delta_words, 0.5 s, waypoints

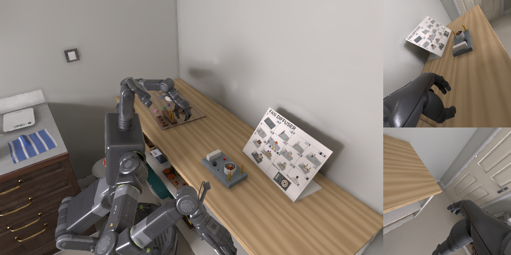R 79 850 478, 0 100 0, 87 0 -49, 96, tips 15 -12 123, 21 106 124, 4 106 125, -13 107 122, -28 104 102. L -66 903 1336, 0 100 0, -90 0 44, 37, tips 15 -20 124, 24 -73 125, 6 -73 125, -10 -40 66, -21 -39 60. Base. Camera 1033, -1 59 81, 100 1 0

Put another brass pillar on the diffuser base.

R left 1 up 1 tipaway 0t500500500 L left 93 down 14 away 156 ccw 6 open 1t500500500i500500500m500500500r500499500l499500499 B500500500
